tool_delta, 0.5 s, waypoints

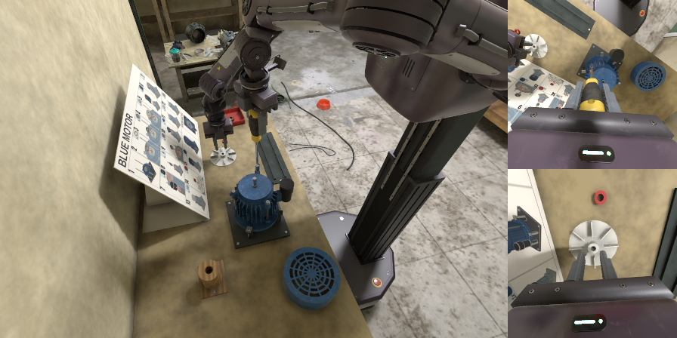R -159 756 796, -1 100 -1, 97 1 23, 26. L -4 457 556, 3 100 1, 63 -1 -78, 33. Base. Camera 821, -2 75 66, 100 3 0

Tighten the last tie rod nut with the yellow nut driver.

R500500501 L497495500504501364467 B501500500
